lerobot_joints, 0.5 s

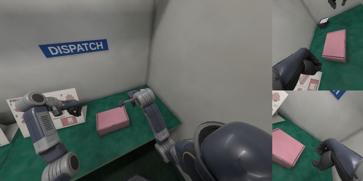R joints 12 26 -21 120 -1 -98 13, 493 -174 1053, 17 -2 -99, 98 -5 17, 29, tips 15 25 124, 21 69 125, 4 69 125, -13 70 122, -28 72 109. L joints -1 47 12 79 23 -106 -50, 568 161 1025, -2 3 -100, -60 80 3, 0, tips 14 -40 125, 21 -49 125, 4 -49 125, -12 -51 122, -27 -53 109. Torso joints 645. Base. Camera 111 -34 1515, 69 -31 -65, -41 -91 0
{"right_j1.pos": 12.2, "right_j2.pos": 25.9, "right_j3.pos": -21.5, "right_j4.pos": 119.9, "right_j5.pos": -1.3, "right_j6.pos": -98.3, "right_j7.pos": 13.1, "right_grip.pos": 30, "right_thumb_x.pos": 15.0, "right_thumb_y.pos": 25.2, "right_thumb_z.pos": 124.4, "right_index_x.pos": 21.0, "right_index_y.pos": 69.1, "right_index_z.pos": 125.5, "right_middle_x.pos": 4.0, "right_middle_y.pos": 68.8, "right_middle_z.pos": 124.9, "right_ring_x.pos": -12.6, "right_ring_y.pos": 69.6, "right_ring_z.pos": 121.7, "right_little_x.pos": -27.5, "right_little_y.pos": 71.7, "right_little_z.pos": 109.1, "left_j1.pos": -1.5, "left_j2.pos": 47.0, "left_j3.pos": 11.6, "left_j4.pos": 79.5, "left_j5.pos": 22.6, "left_j6.pos": -106.2, "left_j7.pos": -50.4, "left_grip.pos": 0, "left_thumb_x.pos": 14.2, "left_thumb_y.pos": -40.0, "left_thumb_z.pos": 124.6, "left_index_x.pos": 20.9, "left_index_y.pos": -49.2, "left_index_z.pos": 125.2, "left_middle_x.pos": 4.1, "left_middle_y.pos": -49.2, "left_middle_z.pos": 124.9, "left_ring_x.pos": -12.0, "left_ring_y.pos": -51.0, "left_ring_z.pos": 121.7, "left_little_x.pos": -27.1, "left_little_y.pos": -52.9, "left_little_z.pos": 109.4, "t1.pos": 645.3, "forward.pos": 0.0, "left.pos": 0.0, "turn_left.pos": 0.0}

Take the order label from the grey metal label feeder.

{"right_j1.pos": 9.6, "right_j2.pos": 25.0, "right_j3.pos": -15.8, "right_j4.pos": 117.3, "right_j5.pos": 6.0, "right_j6.pos": -94.0, "right_j7.pos": 4.5, "right_grip.pos": 30, "right_thumb_x.pos": 15.2, "right_thumb_y.pos": 24.9, "right_thumb_z.pos": 124.4, "right_index_x.pos": 21.0, "right_index_y.pos": 68.7, "right_index_z.pos": 125.0, "right_middle_x.pos": 4.0, "right_middle_y.pos": 68.8, "right_middle_z.pos": 125.0, "right_ring_x.pos": -12.6, "right_ring_y.pos": 69.5, "right_ring_z.pos": 121.8, "right_little_x.pos": -27.5, "right_little_y.pos": 71.6, "right_little_z.pos": 109.0, "left_j1.pos": -1.5, "left_j2.pos": 47.0, "left_j3.pos": 11.6, "left_j4.pos": 79.4, "left_j5.pos": 22.6, "left_j6.pos": -106.1, "left_j7.pos": -50.5, "left_grip.pos": 0, "left_thumb_x.pos": 15.0, "left_thumb_y.pos": -43.8, "left_thumb_z.pos": 122.6, "left_index_x.pos": 21.9, "left_index_y.pos": -50.2, "left_index_z.pos": 125.2, "left_middle_x.pos": 3.9, "left_middle_y.pos": -49.5, "left_middle_z.pos": 124.1, "left_ring_x.pos": -12.0, "left_ring_y.pos": -51.6, "left_ring_z.pos": 121.6, "left_little_x.pos": -27.1, "left_little_y.pos": -53.6, "left_little_z.pos": 109.4, "t1.pos": 646.0, "forward.pos": 0.0, "left.pos": 0.0, "turn_left.pos": 0.0}
